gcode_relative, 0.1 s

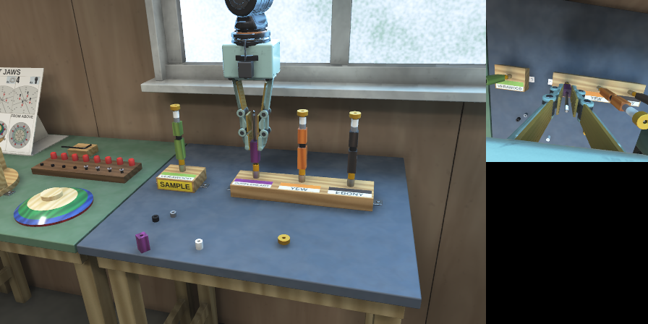R 820 -221 141, 0 0 -100, -100 1 0, 19. Base. Camera 562 721 515, 27 -87 -41, -96 -28 -5

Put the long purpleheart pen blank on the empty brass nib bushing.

G91 G1 X0.0 Y0.2 Z-2.2 A0.1 B0.1 C0.0 S33.6
